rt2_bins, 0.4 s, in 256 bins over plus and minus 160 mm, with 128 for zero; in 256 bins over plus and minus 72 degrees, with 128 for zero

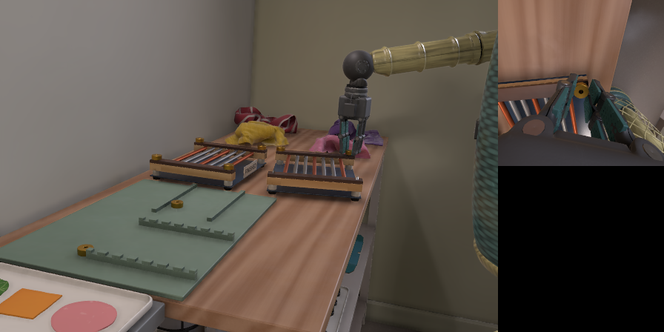R 560 -533 78, 0 1 -100, -100 2 0, 23. Base. Camera 147 862 366, 46 -86 -24, -88 -48 5

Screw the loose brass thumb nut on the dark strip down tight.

0 128 128 128 127 128 57 179 128 128 128
